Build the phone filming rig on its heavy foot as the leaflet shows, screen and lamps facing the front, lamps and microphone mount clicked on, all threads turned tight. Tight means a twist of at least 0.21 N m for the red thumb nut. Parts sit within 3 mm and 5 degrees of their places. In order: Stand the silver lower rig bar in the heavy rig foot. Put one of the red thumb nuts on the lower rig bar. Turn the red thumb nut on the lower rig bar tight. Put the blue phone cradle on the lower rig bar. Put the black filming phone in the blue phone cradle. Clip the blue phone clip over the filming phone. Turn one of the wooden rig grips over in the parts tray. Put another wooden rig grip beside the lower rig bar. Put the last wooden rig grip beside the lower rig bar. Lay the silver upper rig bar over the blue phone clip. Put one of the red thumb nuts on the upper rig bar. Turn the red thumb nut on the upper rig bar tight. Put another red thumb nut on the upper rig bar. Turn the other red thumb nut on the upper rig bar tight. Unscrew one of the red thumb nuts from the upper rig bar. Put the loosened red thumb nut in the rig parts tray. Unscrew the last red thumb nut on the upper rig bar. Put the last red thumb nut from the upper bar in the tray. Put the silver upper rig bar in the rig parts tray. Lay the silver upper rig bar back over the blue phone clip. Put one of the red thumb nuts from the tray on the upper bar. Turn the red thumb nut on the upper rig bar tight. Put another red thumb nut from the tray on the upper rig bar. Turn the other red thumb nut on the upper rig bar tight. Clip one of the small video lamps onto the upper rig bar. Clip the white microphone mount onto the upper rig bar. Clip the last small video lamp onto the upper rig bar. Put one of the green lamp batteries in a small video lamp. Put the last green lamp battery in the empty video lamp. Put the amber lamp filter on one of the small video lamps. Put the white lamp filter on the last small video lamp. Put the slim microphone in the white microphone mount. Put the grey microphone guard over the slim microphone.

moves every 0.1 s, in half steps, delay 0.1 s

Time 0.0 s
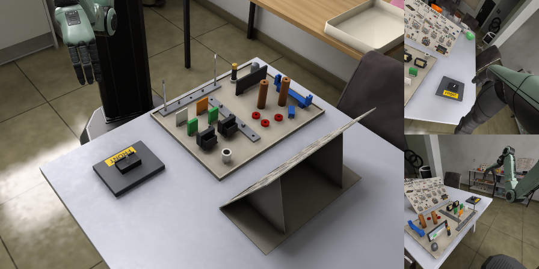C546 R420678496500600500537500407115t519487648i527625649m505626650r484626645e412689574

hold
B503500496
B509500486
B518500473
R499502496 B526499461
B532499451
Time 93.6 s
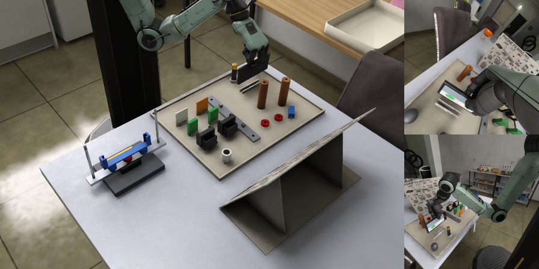C546 R545717554497600504563505422003t520545648i532566650m509567649r486551567e456709584

R486442411
R480454406
R473462403
R465470402
R459476403
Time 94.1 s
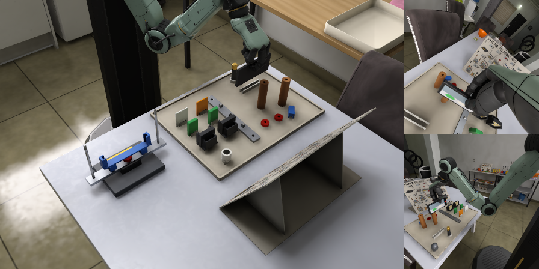C546 R541702529496600504563506422003t520545648i532566650m509567649r486551567e464703571

R453482406500502500500
R448484409
R442488412
R436490415
R433492417
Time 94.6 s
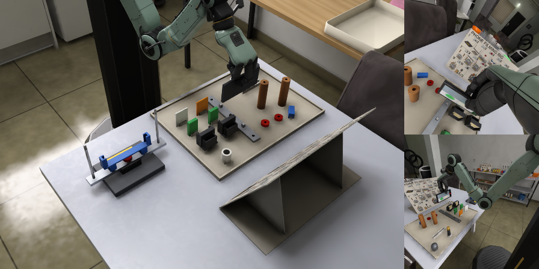C546 R527697503496600505562506422003t520545648i532566650m509567649r486551567e461701558

R429494420
R424496425
R420498427t504526490
R417500432
R414500438
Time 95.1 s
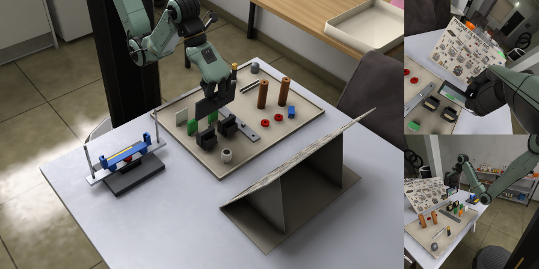C546 R507696481496600505562506422003t520545648i532566650m509567649r486551567e452700546

R410502443
R407504447
R404506452500502502500
R403508458
R400510465
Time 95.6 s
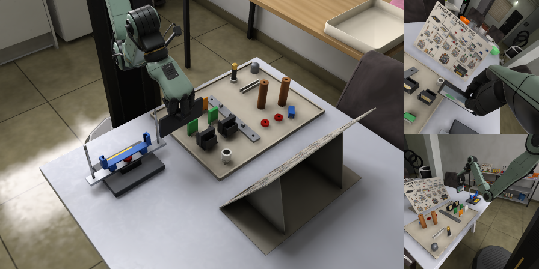C546 R481697465496600505562506422003t520545648i532566650m509567649r486551567e440700539

R398512471
R398516479
R399520487
R410522495
R427524501
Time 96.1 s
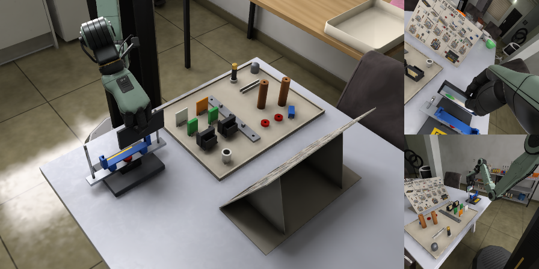C546 R453702458496600505562506421003t520545648i532566650m509567649r486551567e426701539

R452524503
R476520502
R492512501
hold
hold
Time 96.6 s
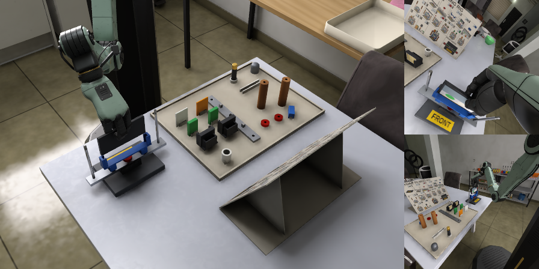C546 R441708458496600505562506421003t520545648i532566650m509567649r486551567e421703542

hold
R500500500500500498500t505526489i495485494
R502502500497502494500
R502506502
R500510502497502496500
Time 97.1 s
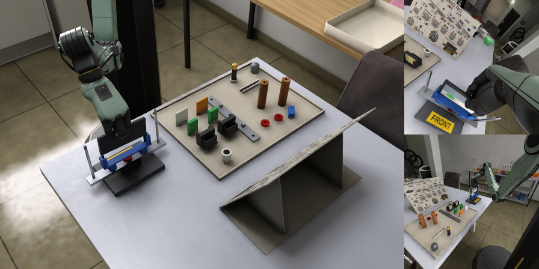C546 R442708458498600504561504421003t520545648i530567650m509567649r486551567e420704543

R500514500
R500520500
R500532500
R500548502
R498556502t502525490i498485494
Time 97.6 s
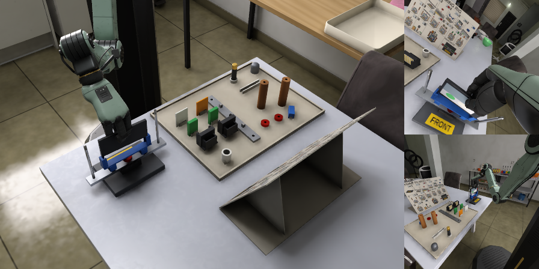C546 R442710458500600501561501420003t520545648i530567650m509567649r486551567e420705546

R498556502
R498546502
hold
hold
hold
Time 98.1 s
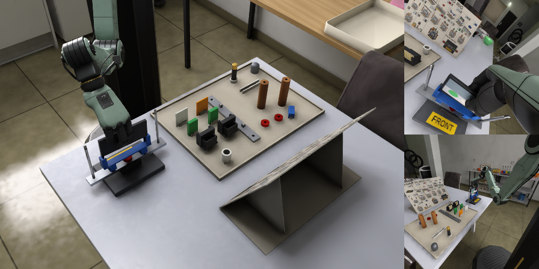C546 R442716458499600502560502420003t520545648i531567650m509566648r486551567e420706549

hold
R500514502
R500510502
R500508500
hold
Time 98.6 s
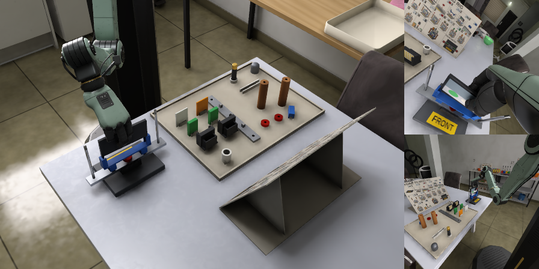C546 R442716458499600502560502420003t520545648i531567650m509566649r486551567e420707549

hold
R500502502
R500498502
R500496500
hold
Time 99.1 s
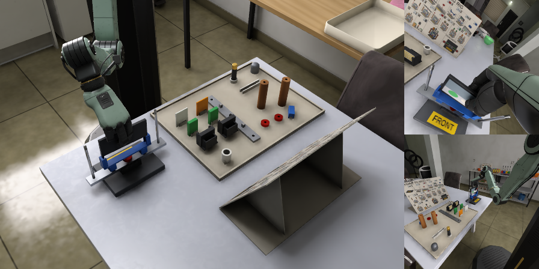C546 R442715458499600503560503420003t520545648i531567650m509567649r486551567e420706549

hold
hold
R500500500498498498500
R498498502495496497500
R498498502493496497500
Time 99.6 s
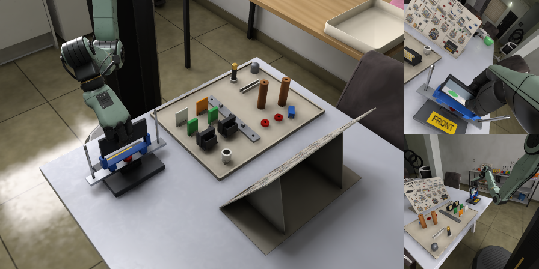C546 R442715458500600502561501421003t520545648i531567650m509567649r486551567e420706549

R498498502493496497500
R498498502495496495500
R498498502495498495500
R500500502495498497500
R500502502495498497500
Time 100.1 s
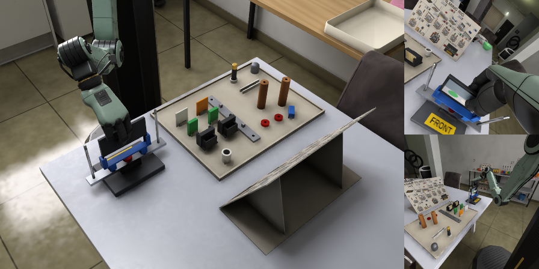C546 R442715459504600496564495423003t520544648i531567650m509567649r486551567e419708552

R498508500496498499500
R498512500
hold
hold
hold
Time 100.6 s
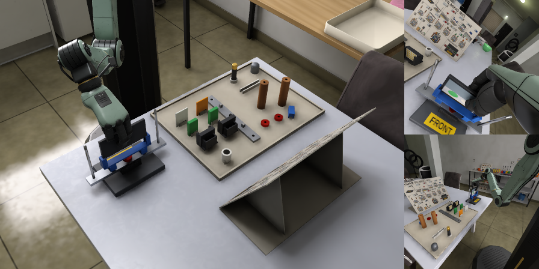C546 R442717459505600494565492424003t520544648i531567650m509567649r486551567e419709554

hold
R502504500
R502510500
R500514502
R500514502
R500518500
R500524500
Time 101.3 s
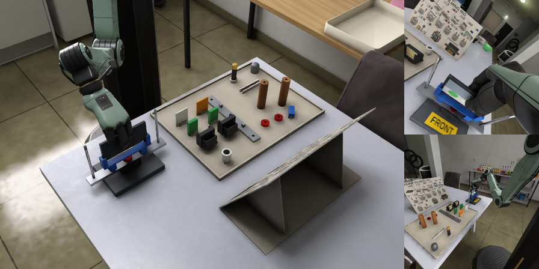C546 R442720459505600494565492424003t520544648i531567650m509567649r486551567e419709556

R500520500
R500514500
hold
hold
R500502500t502520493i498489496m499490496
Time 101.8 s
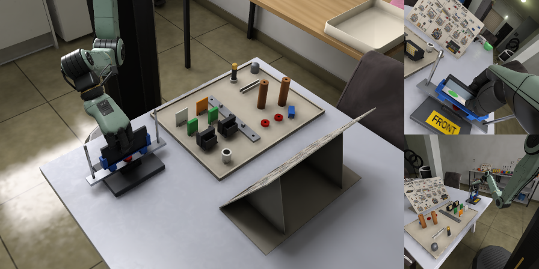C546 R442724459505600494565492424003t520544648i531567650m509567649r486551567e419710558

Rt501507498i499496499m500497499
Rt500499500i500501500m500501500
hold
Ri500501500m500501500
Rt500500499i500501500m500501500
Rt500498500i500503500m500503500
